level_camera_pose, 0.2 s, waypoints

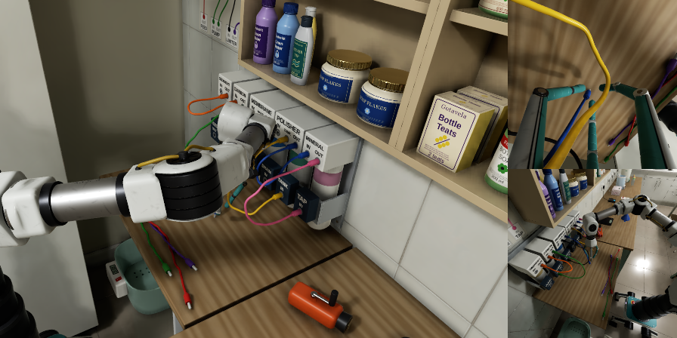R -44 720 909, -11 99 9, -90 -6 -44, 32, tips 0 -23 199, 20 11 199, -19 11 199. Base. Camera 780, 4 54 84, 100 -8 0
R489680477489599509410494456032t500500500i500500500m500500500 B500500500

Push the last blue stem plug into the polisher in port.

R488681481490599508410495456022t500506498i493496498m507496498
